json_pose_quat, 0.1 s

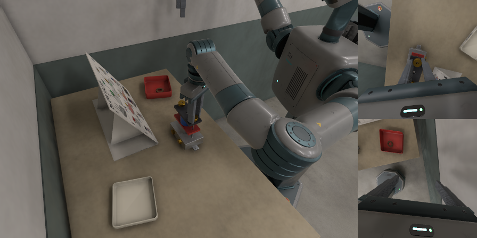R 521 -501 347, 0 0 -100, 0 -100 0, 128. L 557 109 159, 0 0 -100, 74 68 0, 28. Base. Camera 705 638 694, -12 -70 -71, -99 15 2
{"right": {"position": [0.521, -0.501, 0.347], "rotation": [0.001, -1.000, 0.000, 0.001], "gripper": 0.128}, "left": {"position": [0.557, 0.109, 0.159], "rotation": [0.000, 0.403, 0.915, 0.000], "gripper": 0.028}, "base": [0.000, 0.000, 0.000]}

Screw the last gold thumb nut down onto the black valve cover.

{"right": {"position": [0.522, -0.501, 0.346]}, "left": {"position": [0.557, 0.108, 0.159], "gripper": 0.043}}
